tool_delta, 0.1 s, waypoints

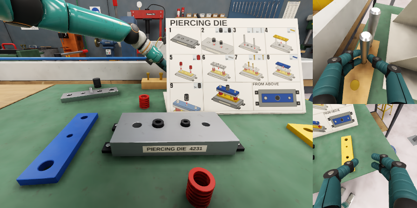R 412 74 65, 19 72 67, 96 1 -28, 30, tips 0 -24 146, 12 23 147, -12 23 146. L 76 128 604, 74 64 21, 27 0 -96, 13, tips 0 14 146, 12 -16 147, -12 -15 147. Base. Head 46 26. Camera 1051, 0 44 90, 100 0 0

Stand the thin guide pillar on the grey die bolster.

R500500500500500500501t500501500i500500500m500500500 L501501501501500500487t500496500i500504500m500504500 B499500500 E498500
